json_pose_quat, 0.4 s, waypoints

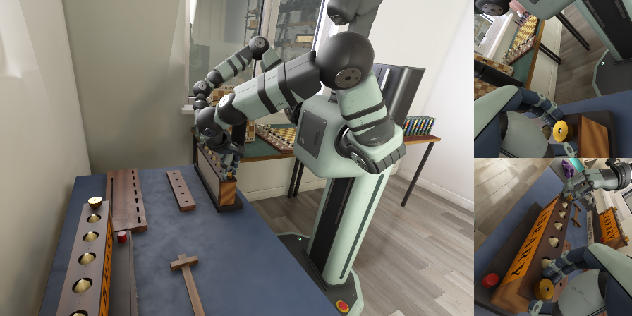R 454 -209 128, 0 0 -100, 9 100 0, 31, tips 13 17 104, 19 61 105, 5 61 105, -9 34 54. L 409 64 128, 0 0 -100, 63 78 0, 31, tips 13 -18 104, 20 -61 105, 5 -61 105, -9 -34 54. Base. Camera 562 669 463, -25 -88 -41, -97 23 10
{"right": {"position": [0.454, -0.209, 0.128], "rotation": [0.001, 0.043, 0.999, 0.001], "gripper": 0.031, "thumb": [0.013, 0.017, 0.104], "index": [0.019, 0.061, 0.105], "middle": [0.005, 0.061, 0.105], "ring": [-0.009, 0.034, 0.054]}, "left": {"position": [0.409, 0.064, 0.128], "rotation": [0.001, 0.335, 0.942, 0.000], "gripper": 0.031, "thumb": [0.013, -0.018, 0.104], "index": [0.020, -0.061, 0.105], "middle": [0.005, -0.061, 0.105], "ring": [-0.009, -0.034, 0.054]}, "base": [0.000, 0.000, 0.000]}

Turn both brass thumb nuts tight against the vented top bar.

{"right": {"position": [0.453, -0.209, 0.129], "rotation": [0.001, -0.265, 0.964, 0.002], "thumb": [0.013, 0.017, 0.105], "ring": [-0.009, 0.034, 0.055]}, "left": {"position": [0.409, 0.063, 0.129], "rotation": [0.002, -0.077, 0.997, 0.001], "thumb": [0.013, -0.017, 0.104], "ring": [-0.009, -0.034, 0.056]}}
